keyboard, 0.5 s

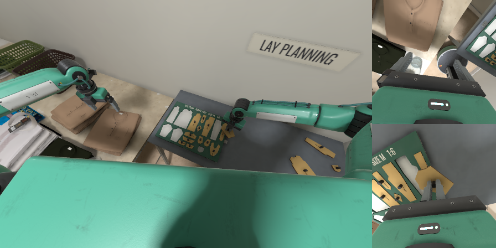R 262 669 365, 0 100 0, 80 0 -60, 10. L -406 496 392, 0 100 0, 100 0 -7, 110. Base. Camera 746, 0 86 52, 100 0 0

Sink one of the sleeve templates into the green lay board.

R> a119 f1 w9 e12 x10
